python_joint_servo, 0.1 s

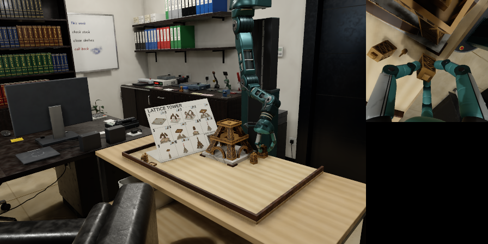R joints -63 10 71 -39 -66 -105, 306 305 58, 0 0 -100, -100 0 0, 34, tips 0 -25 152, 23 13 152, -21 12 152. Torso joints 823. Base. Camera 1519 1058 594, -64 -72 -26, -74 67 -4
arm.servo_j([-1.100, 0.167, 1.238, -0.679, -1.149, -1.834])
arm.gripper.move(0.034)
arm.move_thumb(0.000, -0.025, 0.152)
arm.move_index(0.023, 0.013, 0.152)
arm.move_middle(-0.021, 0.012, 0.152)
torso.move(0.823)
base.move(0.000, 0.000, 0.000)

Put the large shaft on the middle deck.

arm.servo_j([-1.100, 0.164, 1.249, -0.677, -1.155, -1.839])
arm.gripper.move(0.018)
arm.move_thumb(0.000, -0.010, 0.145)
arm.move_index(0.002, 0.002, 0.142)
arm.move_middle(-0.001, 0.000, 0.142)
